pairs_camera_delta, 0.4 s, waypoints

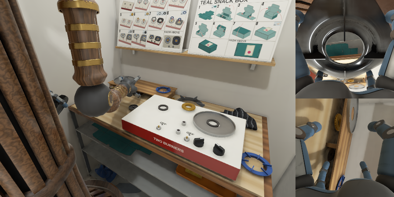R -134 -92 1141, 2 -13 99, 71 -70 -11, 164, tips 0 -92 179, 91 0 179, 0 92 179, -92 0 179. L -557 61 785, 13 81 57, -99 14 2, 195, tips 0 126 167, 127 0 167, 0 -127 167, -127 0 167. Base. Camera 1362, -1 -88 -47

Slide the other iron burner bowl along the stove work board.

R: position x=-9 y=-10 z=+9 rotation rx=-5.2 ry=-1.1 rz=-0.4 grip=+1 index index_x=+0 index_y=+0 index_z=+0 middle middle_x=+0 middle_y=+0 middle_z=+0 ring ring_x=+0 ring_y=+0 ring_z=+0 | L: position x=+0 y=-1 z=+0 rotation rx=-0.1 ry=+0.0 rz=-0.1 thumb thumb_x=-5 thumb_y=-42 thumb_z=+11 index index_x=-66 index_y=+0 index_z=+13 middle middle_x=+0 middle_y=+67 middle_z=+12 ring ring_x=+63 ring_y=+0 ring_z=+12 | base forward=+0 left=+0 turn_left=+0.0
